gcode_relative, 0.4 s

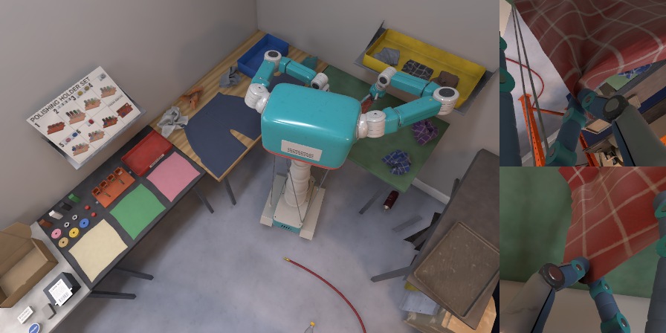R 415 -283 1058, 14 8 -99, 73 66 16, 0, tips 0 -2 124, 75 0 122, 0 10 127, -75 0 122. L 259 -93 1064, -9 -51 -85, 97 -25 5, 0, tips 0 3 124, 83 0 119, 0 -5 127, -83 0 119. Base. Camera -792 -85 2350, 40 22 -89, 35 -93 -8

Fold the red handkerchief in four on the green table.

T1 G91 G1 X17.8 Y31.0 Z-17.1 A-0.3 B-2.2 C3.9 S0.0
T2 G91 G1 X3.8 Y18.1 Z-18.4 A1.4 B-0.4 C0.0 S0.0
